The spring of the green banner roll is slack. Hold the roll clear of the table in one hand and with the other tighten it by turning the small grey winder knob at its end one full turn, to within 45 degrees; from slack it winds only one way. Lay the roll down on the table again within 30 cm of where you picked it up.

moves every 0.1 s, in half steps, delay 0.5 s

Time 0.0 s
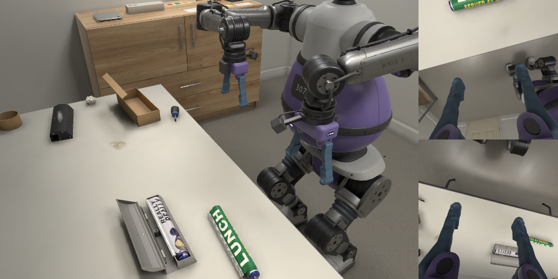C533 R512623492500600500544500410100e494577570 L549623401500600500456500590100e626547405

hold
R500500500500496500500 L502500501501502505500
R500500500500492500500 L504498500502504513494
R500500500500484500500 L513494498505506526500
R500500500500474500500 L518490497507510544495
R503500499500468500500 L523490500510514553500
R503500499500466500500 L523490500509514555495
R500500500500468500500 L520490502509514552500
R497500501500472500500 L517490503509512547500
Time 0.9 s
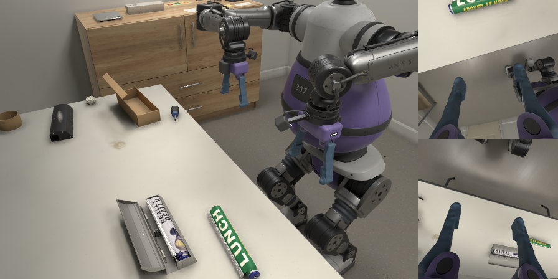C533 R512623492500600500550500414100e494577570 L550622401490599502459494591094e634550403

R498500499500472500500 L516490500508512545495e539676537
R500500500500470500500 L517494499508514545500e527646549
R500500500500468500500 L513500498509518543495e517616550
R500500500500468500500 L502506497507522535500
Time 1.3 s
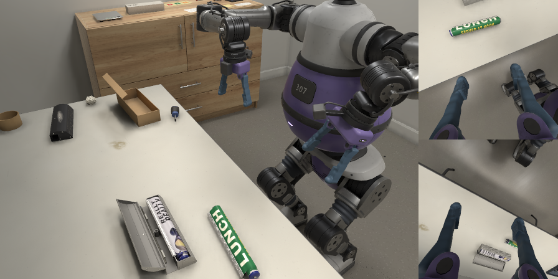C533 R513623492500600500570500428100e494578569 L555619401452587512476474593084e660582401

R500500500500466500500 L490514494503526525495
R500500500500466500500 L477526491498532515500
R500500500500468500500 L467534489493534508500
R500502500500468500500 L459540487486534501500
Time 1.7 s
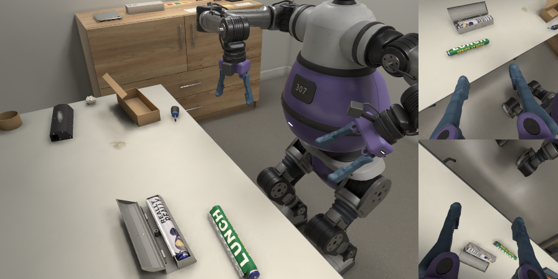C533 R512623492500600500584500446100e494578569 L558618401427565524497463593074e667616411

R499502502500470500500e501492498 L455544485480534498500
R500500500500470500500 L454544484476532493500
R500498500500470500500 L454542484473532491500
R500500500500468500500 L451544485468532490500
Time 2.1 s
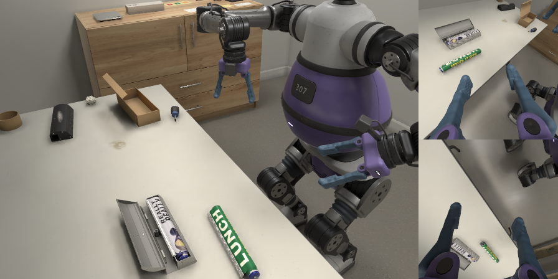C533 R512623492500600500595500470100e494579569 L553623399427555541524465590069e662619410

R500500500500468500500 L446544484465532488500
R500500500500468500500 L442542484463532485500
R500500500500466500500 L441538486459534483500
R500500500500466500500 L439536485457534482500
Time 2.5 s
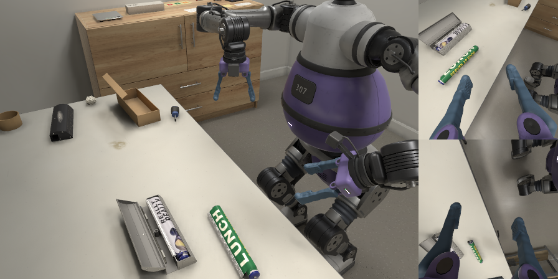C533 R513623492500600500600500493100e494578569 L544632396441565548546478586069e646616403

R500500500500468500500 L438530484456532481500
R500500500500468500500 L434524482456534481500
R499500502500466500500 L433518479456534481500
R500500500500468500500 L438514479457532482500
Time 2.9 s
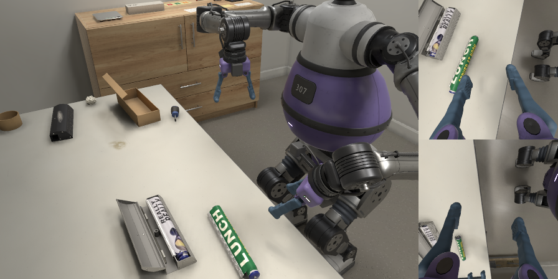C533 R512623492500600500598500519100e494579569 L531642393461583541566494575069e623617402

R500500500500474500500 L447512480463530485500
R500500500500480500500 L461510484472524488500
R500500500500488500500 L475506487482514491500
R500500500500494500500 L488504493490506497500
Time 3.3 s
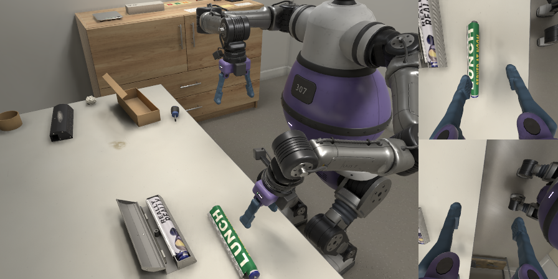C533 R512623492500600500590500543100e494580569 L517648389483597519584504555069e599612405

hold
hold
hold
L494512506
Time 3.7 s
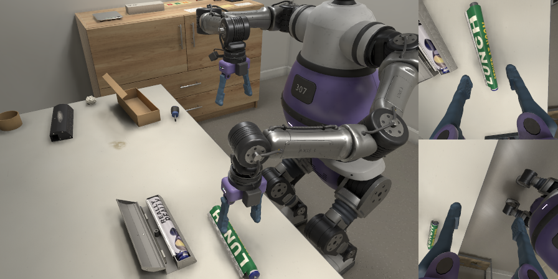C533 R512623492500600500582500557100e494580569 L508649385495600500593505537069e586606411

L490524513
L489540519500502500500
L489550519
L488556516
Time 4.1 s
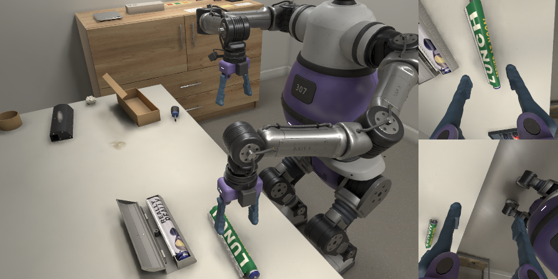C533 R512623492500600500582500557100e494580569 L508650385495600498593505537069e585606411

L492556514
L495546509
L497536505
L499524502
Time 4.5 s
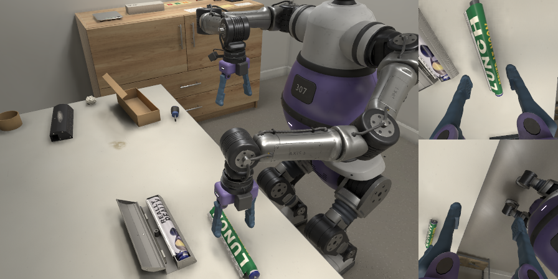C533 R512623492500600500582500557100e494580569 L505658388495600498593505536069e584610413

L500516500500500500460
L501508498500500500460
L501504498500500500460
L498504499499500502460
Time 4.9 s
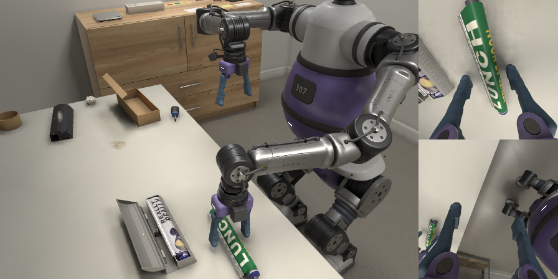C533 R512623492500600500582500557100e494580569 L504668390495600498593505536069e583614416

L498502499499500502490
L500502500500500500471
hold
hold
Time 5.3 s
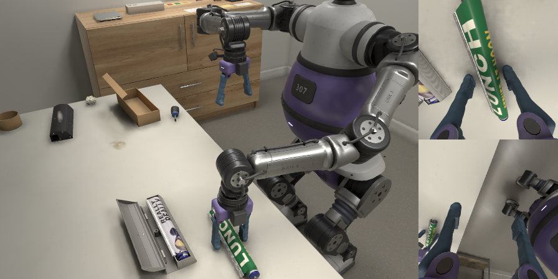C533 R512623492500600500582500557100e494580569 L504670390496600498593505536034e582614416

hold
hold
L500500500
L500496500
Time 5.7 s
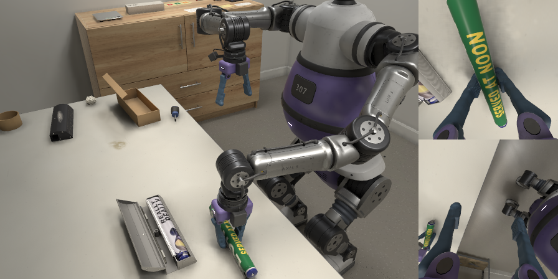C533 R512623492500600500582500557100e494580569 L504670390495600498593505536021e582614416

L500492500
L500486500
L500482500
hold
L500496500
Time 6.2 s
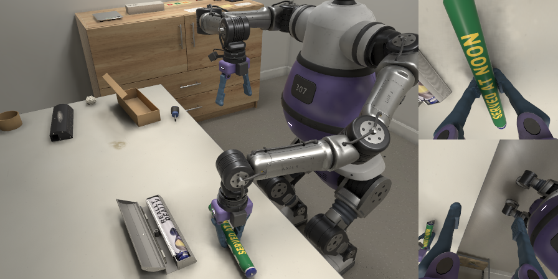C533 R512623492500600500582500557100e494580569 L504670390495600498593505536015e583614416

hold
hold
R492498490492488498495 L500488500
R478496478481474493479 L499474502
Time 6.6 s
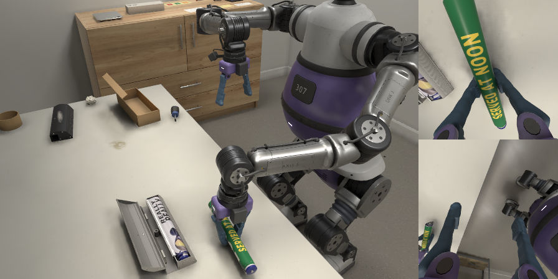C533 R512623492500600500582500557100e494580569 L504667390495600498593505536015e583613416

R460494458465452488500e490524532 L499454506503500502500
R445490437449430488484e491540530 L498438515505498503500
R438488428438424495500e494552526 L496432526510496506500
R440490425432426501483e499558518 L496434535514496508500
R444492422428430508500 L496442542515496509500
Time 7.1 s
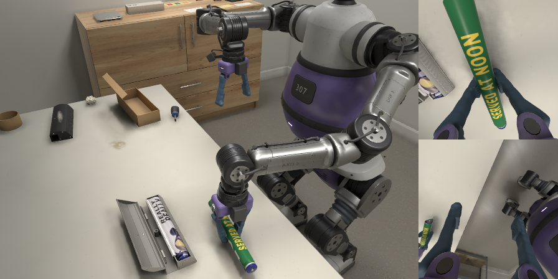C533 R510623490503600494576502565079e493582571 L504664390495600498593505536015e583613415

R449492421425436516500 L495448548517494510500
R458494422427444521500 L493458554519494511500e516502493
R465498418425452525500 L493466559518494513500
R478502419425460528500 L496476558516494512500
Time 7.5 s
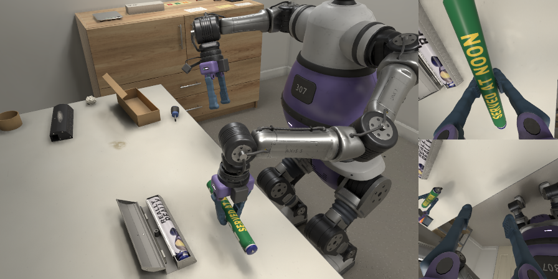C533 R498620475521588458533534588049e492592575 L503650395490599505592507539015e585610412

R493508426431468529500 L495482555515494509500
R503508444446478524500 L495488544512496507500
R507508465465488516500 L497494528509498505500
R506504482481496508500 L498498515
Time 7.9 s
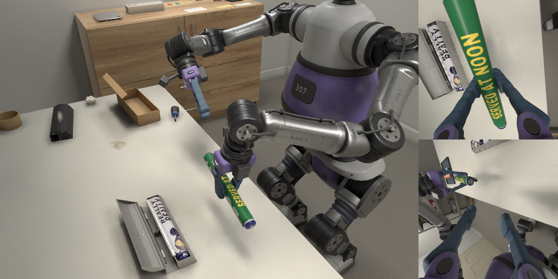C533 R488619458536560429489578561048e496605570 L502641407481597516589510544015e588610411

L500500504502500501500
R501500498
R501500498500500500500
hold
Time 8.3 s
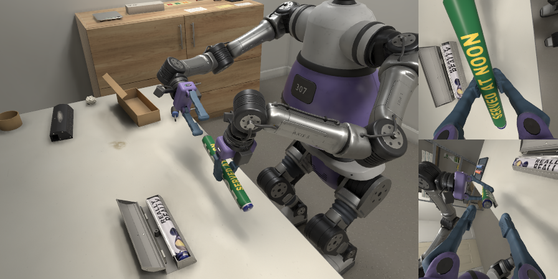C533 R487621446542536417466591523048e503615561 L501638417475594524587511548015e590614411

R500500500500500500478
R504502493
R509506485
R513508478
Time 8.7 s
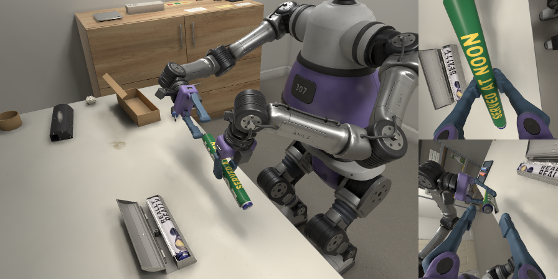C533 R488621445542534416466592520048e503616560 L501638417474593525587511548015e590614411

R513508478
R509506482
R505504487
R501502494
hold
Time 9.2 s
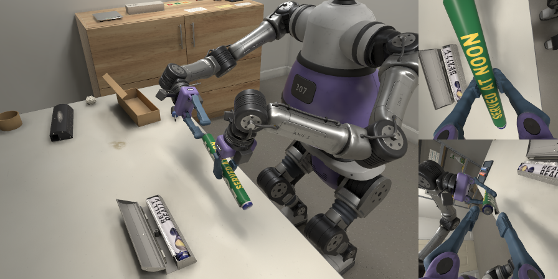C533 R489622442542534416466592520026e505616558 L501638417474593525587511548015e590614411

R501500498500500500474
hold
hold
hold
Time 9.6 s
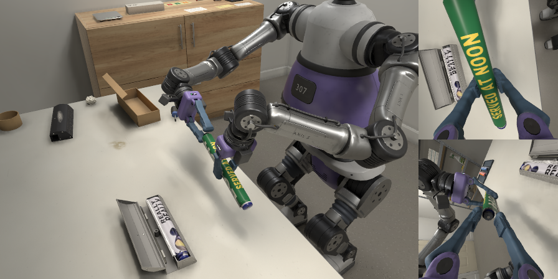C533 R491623439542534416466592520026e506615555 L501638417474593525587511548015e590614411

hold
hold
R500500500509506482500 L499500502499500502500
R500500500520516458500e495494504
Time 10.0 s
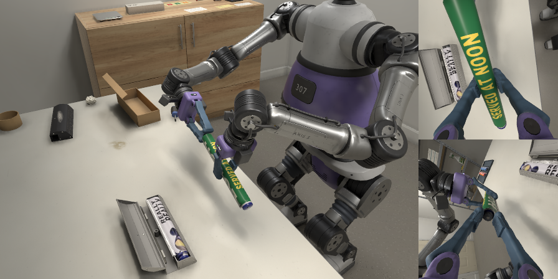C533 R491623438542534416466592520016e506615555 L501638417474593525587511548015e590614411

R502500501531526437500 L498500499499500502500
R502500501539532419500 L498498499499500502500
R501500498543534412500 L500498500498498503500
R501500498544534410500e495488501 L500500500
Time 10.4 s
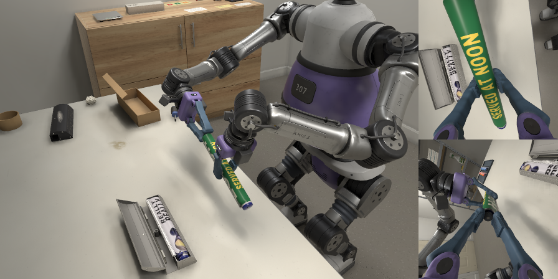C533 R491623439542534416471593523015e506615555 L501638417474593524587512548015e590614411

R500500500544536410500 L500500500499498502500
R500500500546536411500 L497500501499498502500
R500500500546536411500 L500500500498498503500
R503500499544536410500e493490503 L500500500
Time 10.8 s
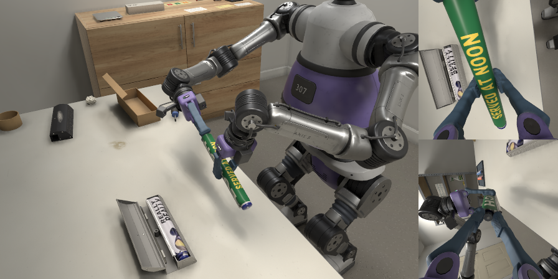C533 R491623439542533416531582548015e505614555 L501638417472593523586514548015e591615411

R502500501544536410500
R500500500544536410500 L497498501499500502500
R501500498544534410500 L498500499498498503500
R501500498544534410500e495486501 L500500500498498503500
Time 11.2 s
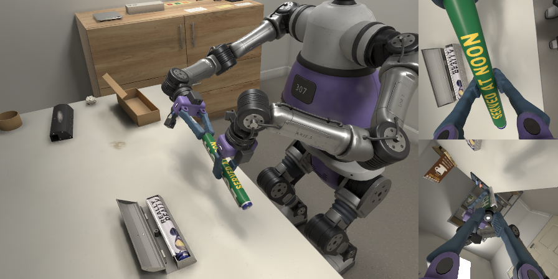C533 R491623439542534416583523551015e504613556 L501638417470593522586516549015e592616411

R502500501544534410500
R502498501544536410500 L499498502499500502500
R500498500544536410500 L498498499498500503500
R501500498543536412500e495486501 L498500499498498503500
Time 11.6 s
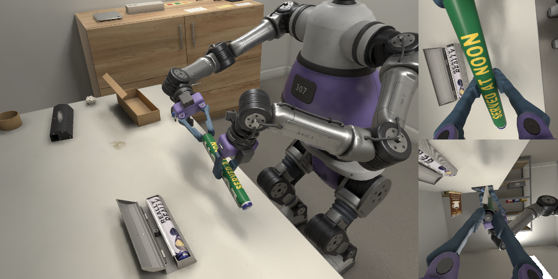C533 R491623439542534416584450521015e503611557 L500638417468592521585518550015e592616411

R501500498544536410500
R500500500544536410500 L500500500499498502500
R502500501544536410500 L500500500499498502500
R500500500544536410500e493482503 L500500500499498502500
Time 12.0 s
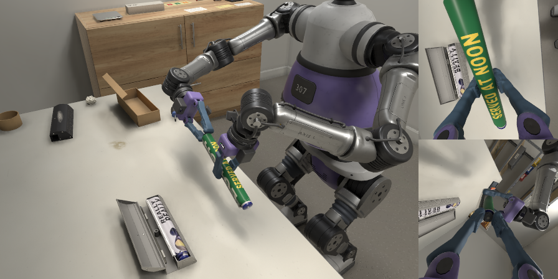C533 R491623439542534416532408479015e502608558 L500638417466592520584520550015e593616410

R500500500544536410500 L498500499498498503500
R500500500543536412500
R501500498543536412500 L500498500499498502500
R500498500544536410500 L500498500499498502500
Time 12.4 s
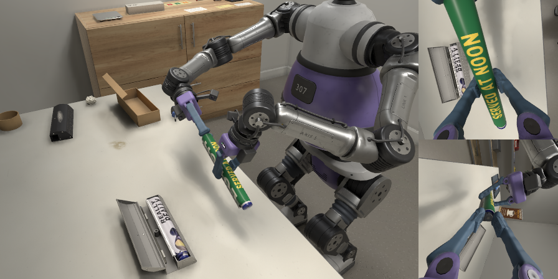C533 R491623439542534416461423449015e501606558 L500638417465592519584522550015e594617410

R500500500544536410500 L500500500499498502500
R500500500544536410500e501504498 L498500499498498503500
R500500500544536410500
R503500499542536413500 L500500500499498502500
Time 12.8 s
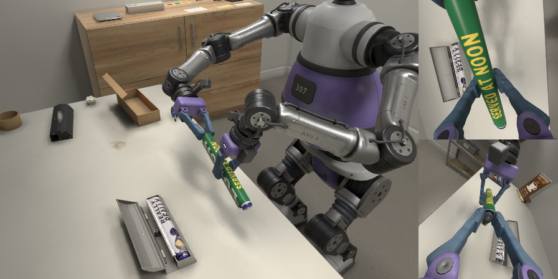C533 R491623439542534416414486451015e500603559 L500638417462591518583524551015e595617410

R502500501535528430500 L500500500499498502500
R500500500525520450500
R501500498514510473500
L500500500500500500500
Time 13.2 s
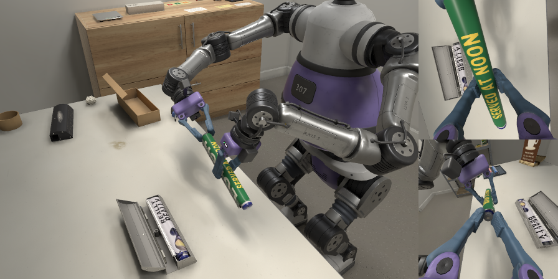C533 R491623439542534416420558483015e499602559 L500638417460590516582527551015e596618410

R502500501501500498500
hold
R500500500
hold
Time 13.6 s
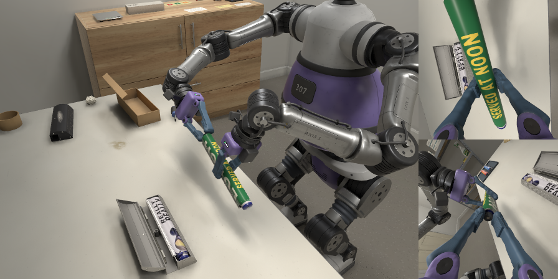C533 R491623439542534416448585508015e499601559 L500638417460590516581528551015e596618410

R500500500500500500510
R500500500500500500508
hold
hold
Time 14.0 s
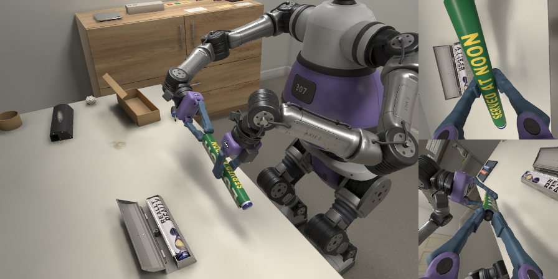C533 R491623439542534416449585509015e499601559 L500638417459590516581528551015e597618410

R499500502
R496496511
R488490523500500500516e487490525 L499498497
R480484537e482486538 L500502484498502496500
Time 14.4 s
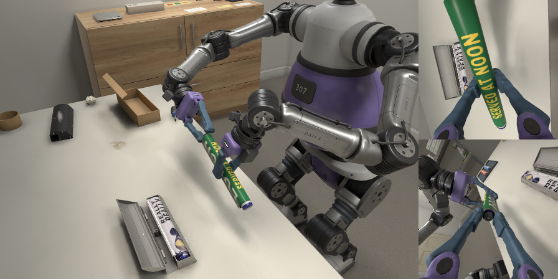C533 R491623439542534416449585509023e499601559 L500638417460590515581528551015e596618410

R476480548500500500526 L500506465493504489500
R473480554 L498524436487508478500
R474478552 L499542411482512471500
R479482543 L499562408481512470500
